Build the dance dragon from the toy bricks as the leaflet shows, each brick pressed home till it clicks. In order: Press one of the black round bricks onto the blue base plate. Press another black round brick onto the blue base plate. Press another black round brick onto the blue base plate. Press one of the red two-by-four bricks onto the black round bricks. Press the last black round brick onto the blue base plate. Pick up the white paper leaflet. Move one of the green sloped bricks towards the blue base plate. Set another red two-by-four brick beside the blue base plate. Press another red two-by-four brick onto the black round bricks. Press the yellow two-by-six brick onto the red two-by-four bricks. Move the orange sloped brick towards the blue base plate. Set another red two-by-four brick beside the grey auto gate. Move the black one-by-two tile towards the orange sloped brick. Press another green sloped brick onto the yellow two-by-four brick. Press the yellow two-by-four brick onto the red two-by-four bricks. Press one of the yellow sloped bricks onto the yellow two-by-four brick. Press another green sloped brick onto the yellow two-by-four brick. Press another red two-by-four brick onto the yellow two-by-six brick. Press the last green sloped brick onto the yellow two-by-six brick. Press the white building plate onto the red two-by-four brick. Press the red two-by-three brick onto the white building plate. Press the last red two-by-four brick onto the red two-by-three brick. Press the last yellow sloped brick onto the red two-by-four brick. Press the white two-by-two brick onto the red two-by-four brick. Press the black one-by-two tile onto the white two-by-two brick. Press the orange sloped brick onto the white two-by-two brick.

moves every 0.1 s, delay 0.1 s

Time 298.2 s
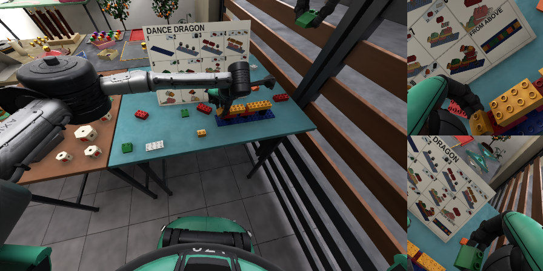C555 R554518343499600502472498596026t515525624i523566625m506566625r490543556l478542551e610515266 L515590348497600499521500402031t515478625i524432626m507431625r490457556l478458551e438532302 E503544

R487527503 L479474492500510500500t500511500i500487500m500487500r500503504l500501502
R479541506500502500500 L469483489500515500500t500511500i500487500m500488500r500502506l500501504e454489493
R474551507500503500500 L464494486500518500500l500501503e447493488
R472557507500503500500 L461501485499520500500t500503500l501502504e444498482
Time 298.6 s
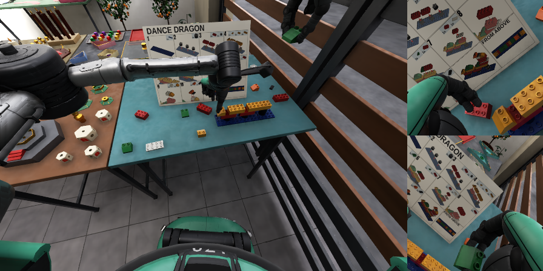C555 R548531345499600502474498596026t515525624i523566625m506566625r490543556l478542551e610520267 L506581344497600500504501400056t515489625i524418626m507418625r490460561l478459554e421528300 E503544

R472559507500503500500t504529490 L461502485499520499500r500500502l501501503e446500477
R472559507500503500500 L461503484500519499500r500500502l501501504
R473560507500503500500 L461505484500519500500r500500502l500500502
R474558507501503500500e487519513 L462505485499519500500r500500502l500500502
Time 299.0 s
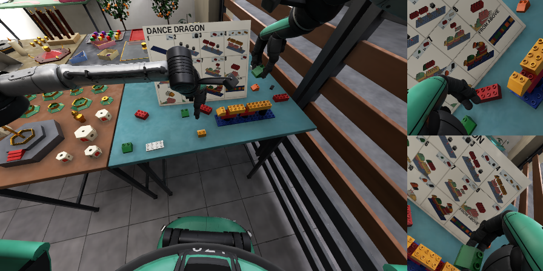C555 R537555348499600501478499598026t515525624i523566625m506566625r490543556l478542551e606528272 L490582337498600501476501403060t515491625i524416626m507417625r490460564l479461559e399529289 E503544

R477554506501503500500e487517512 L462505485499519500500
R483543505 L462504485499519499500
R489532502500501500500 L461505485499520499500
R495516501 L461504485500520500500
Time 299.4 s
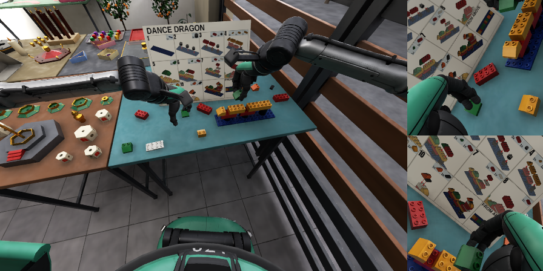C555 R528575351499600501481499598026t515525624i523566625m506566625r490543556l478542551e602534276 L474584331498600501450500413060t515491625i524416626m507417625r490460566l478461560e382529272 E503544

R498506500501501500500 L462505484499519500500
R500500500 L462505485499519500500
L462505485499520500500
L461505485499520500500
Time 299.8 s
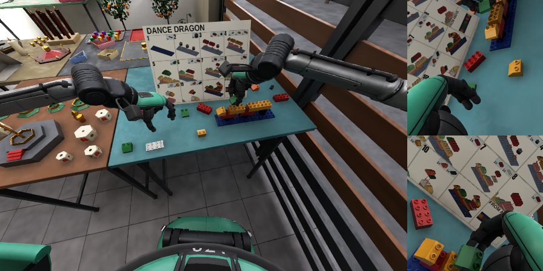C555 R527579351499600502482498598026t515525624i523566625m506566625r490543556l478542551e602535276 L458586325499600501428499430060t515491625i524416626m507417625r490460566l478461560e373529255 E503544

L461506485499520500500
L461507486499519500500
L462507486499519500500
L463508486499519499500
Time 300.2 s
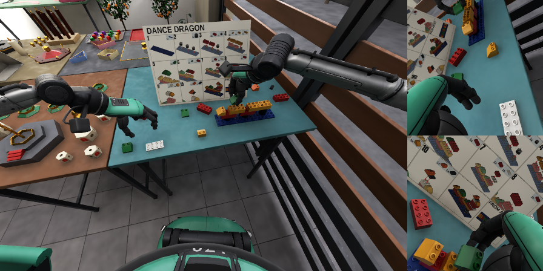C555 R527578351499600502482498598026t515525624i523566625m506566625r490543556l478542551e602535276 L442589319499600500412499453060t515491625i524416626m507417625r490460566l478461560e370528242 E503544

L466509486499518499500
L473510489499515500500
L480510492499511501500
L489507496
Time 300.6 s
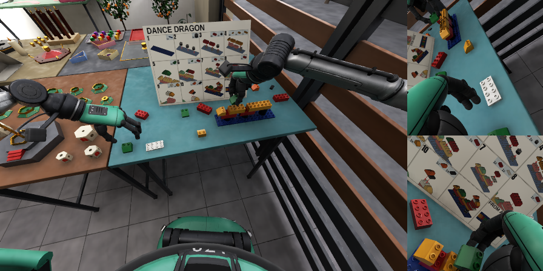C555 R527578351499600502482498598026t515525624i523566625m506566625r490543556l478542551e602535276 L429593314500600500403500474060t515491625i524416626m507417625r490460566l478461560e369528238 E503544

L496503499500502500500
hold
hold
R500501500
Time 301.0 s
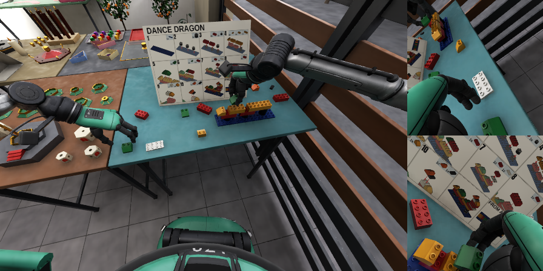C555 R527578351499600502482498598026t515525624i523566625m506566625r490543556l478542551e602535276 L427594313500600499403500477060t515491625i524416626m507417625r490460566l478461560e369528238 E503544

R500507499500501500500
R499514498
R499516498500501500500
R500514499
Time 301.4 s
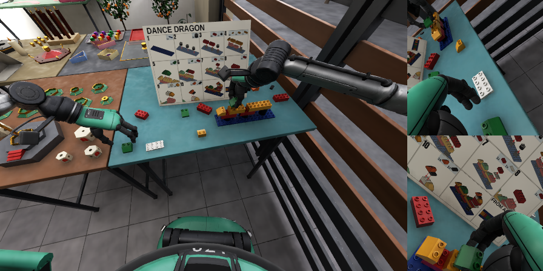C555 R527583351499600502483498599026t515525624i523566625m506566625r490543556l478542551e601537276 L427594313500600499403500477060t515491625i524416626m507417625r490460566l478461560e369528238 E503544

R500511499
R500508500
R500508500
R500509500 L500500500
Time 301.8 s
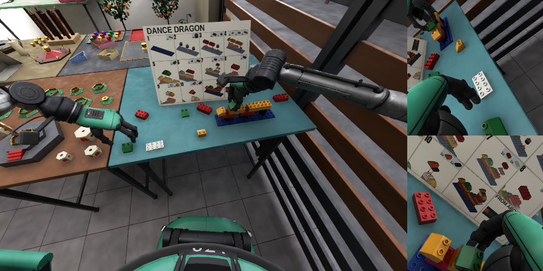C555 R527586351499600502483498599026t515525624i523566625m506566625r490543556l478542551e601538276 L427594314500600499403500477060t515491625i524416626m507417625r490460566l478461560e369528238 E503544

hold
R501507499
R501508499
hold
R501509499
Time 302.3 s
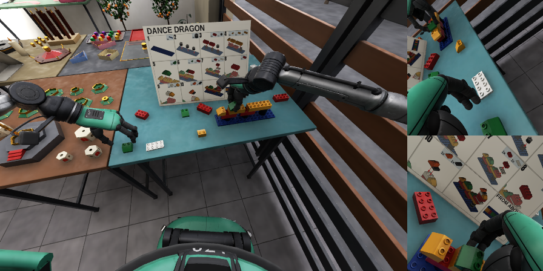C555 R527586351499600503483497599026t515525624i523566625m506566625r490543556l478542551e601539276 L427594313500600499403500477060t515491625i524416626m507417625r490460566l478461560e369528238 E503544

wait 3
R501510499
hold
hold
R501507500t502515496i499493498m500493498 L500508502500500501500t500495500i500505500m499505500
R501504500t500499500i500499500m500499500 L500516502
R500503500i500501500m500501500 L500521502i500505500m500505500
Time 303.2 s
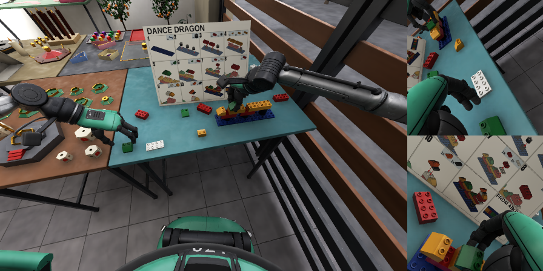C555 R527586351499600502483498599027t515524624i523566625m506566625r490543556l478542551e601539276 L427597314499600499403499477052t515488625i524420626m506420625r490460566l478461560e369528239 E503544

R500500500499500500500t500499500i500502500m500502500 L500520501t500496500i500505500m500505500
R500487499t500499500i500502500m500502500 L500516500t500496500i500505500m500505500
R503473501t500498500i500503500m500503500 L500510499t500496500i500506500m500505500
R517470508t500493500i500508500m500508500r500498504l500499503 Lt500496500i500506500m500505500
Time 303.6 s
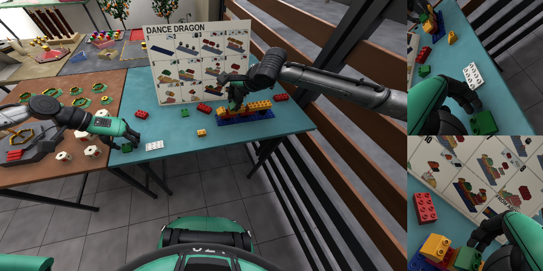C555 R527581351499600501483498599032t515522624i524569625m506569625r490543556l478542551e601537276 L427604313499600499403499477042t515483625i524426626m506426625r490460566l478461560e369529240 E503544

R533476517t500489500i500513500m500513500 L500501499t500496500i500506500m500505500
R546489523t500489500i500513500m500512500r500498507l501498506 Lt500495500i500506500m500505500
R552500527500499500500i500508500r500500504l500499503e513496487 Lt500495500i500506500m500505500
R555507527r500500504l500500503e511498489 L500499500t500495500i500506500m500505500
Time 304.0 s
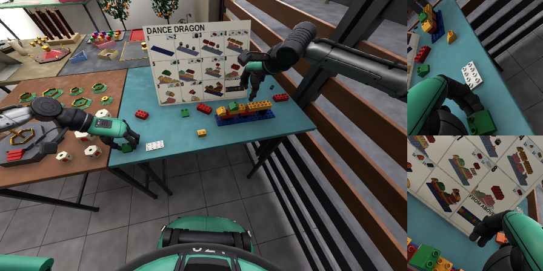C555 R544576359499600501483499599058t515510624i524583625m506583625r490541562l478540556e606534272 L427604313499600499403499478030t515478625i524433626m506433625r490460566l478461560e369529240 E503544

R554508527l500500502e507500492 L500496500t500499500i500502500m500505500
R551510525r500500502e504502495 L500485500t501493499i499504499m500502499
R549510525500500500500r500500502l501500502 L502474501500499500500t502482495i498508497m500506497r500500498l501500498
R548513524500499500500 L512468504500495500500t503471491i498513495m499510495r500500497
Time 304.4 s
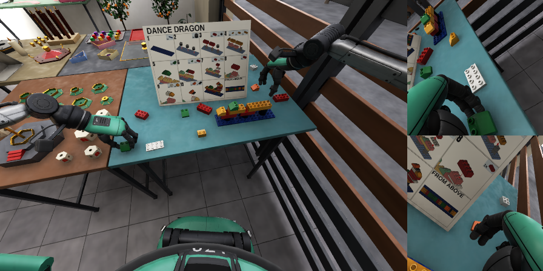C555 R566580370500600501482499598060t515509624i524584625m506583625r490541565l478540558e608535270 L427598314499600500403499477027t515477625i524435626m506435625r490460565l479461559e369528239 E503544

R546514524r500499501l501500501 L525467509500490500500t503470490i498515495m499512495r500500497l501500497
R544518522t500501500 L537474513499486500500i498516495m499513495r500500497l501500497
R538521519 L544483515500483500500r500500497
R527522513 L547488516500481500500r500500497l500500498e505500529
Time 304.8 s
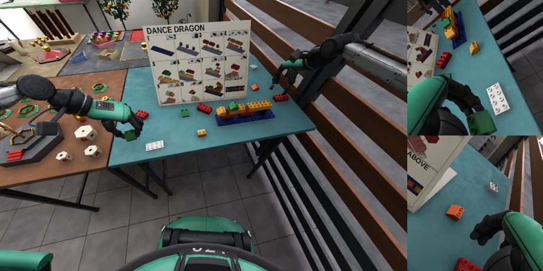C555 R584587379499600501482499598059t515509624i524584625m506583625r490540566l479540559e605538272 L441588318498600499409498459026t515476624i524435626m506435625r490460561l479461556e370528244 E503544

R515520507 L548490517500480500500r500499497l500500498
R506512503 L548490517501480500500
L548492516501480500500t502472491r500499497l500499498
R500500500 L547492516501481500500
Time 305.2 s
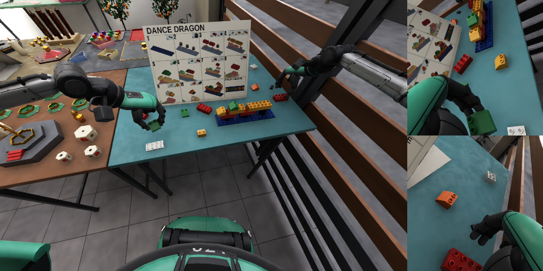C555 R588592381500600501482499598059t515510624i524584625m506583625r490540566l479540559e603540274 L460584325498600499424498435026t515476624i524435626m506435625r490459558l479461553e375528260 E503544

L548493516501481499500e526497546
L548493517501480499500r500499499l500499499
L548493517500480500500
L548492517500480500500
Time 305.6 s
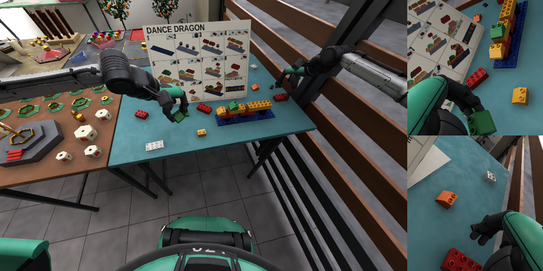C555 R589592381500600501482499598059t515510624i524584625m506583625r490540566l479540559e603540274 L480581332499600499444499417026t514476624i524435626m506435625r490458557l478459552e388527279 E503544

L547493516501480500500r499499499l500499499
L547493516501480500500e552495538
L548493516500481500500e557494534
L548493517500481501500e560495529
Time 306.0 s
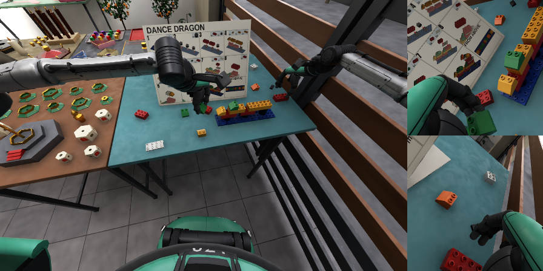C555 R589592381500600501482499598059t515510624i524584625m506583625r490540566l479540559e603540274 L500578339499600499469499405026t514476624i524435626m506435625r490458556l478458551e409525295 E503544

L548493517501481500500e562496523
L547495516501480500500
L546498516501481500500
L545502515500482500500
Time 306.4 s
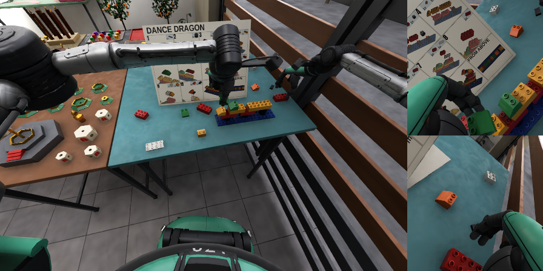C555 R588592381500600501482499598059t515510624i524584625m506583625r490540566l479540559e603540274 L520575346499600500497500400026t514476624i524435626m506435625r489457556l478458551e435524302 E503544

L541507514500483500500
L530512510501487500500
L518515506501492500500
L507511503
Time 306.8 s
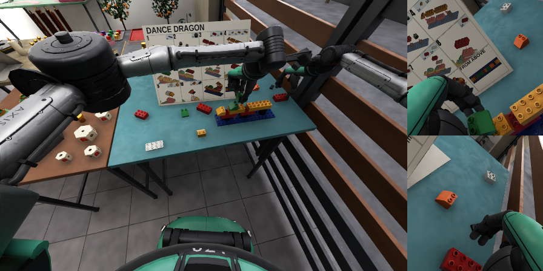C555 R588592381500600501482499598059t515510624i524584625m506583625r490540566l479540559e603540274 L533579351499600500515500401026t514476624i524435626m506435625r489457556l478458551e454527302 E503544

L501505501
hold
hold
L500500500500499500500
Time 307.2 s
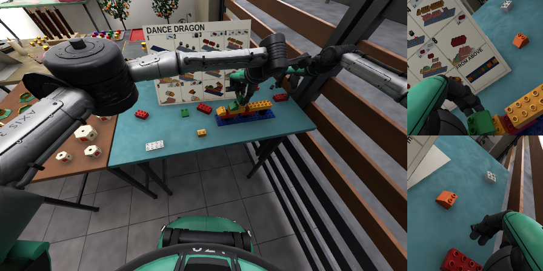C555 R589592381500600501482499598059t515510624i524584625m506583625r490540566l479540559e603540274 L533581351499600500516500401026t514476624i524435626m506435625r489457556l478458551e455528301 E503544

L501502500500497500500
L501504500500495500500
L500508500500496500500
L500512500
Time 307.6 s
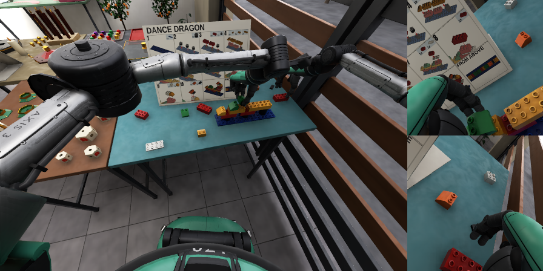C555 R588592381500600501482499598059t515510624i524584625m506583625r490540566l479540559e603540274 L534583351499600500521500402026t514476624i524435626m506435625r489457556l478458551e457529301 E503544

L499514500
L498513500
L498510500
L499508500
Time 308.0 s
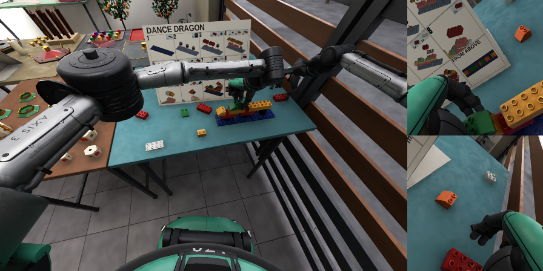C555 R588592381500600501482499598059t515510624i524584625m506583625r490540566l479540559e603540274 L533587351500600500521500402026t514476624i524435626m506435625r489457556l478458551e457531301 E503544

L499509499
hold
hold
L499507499
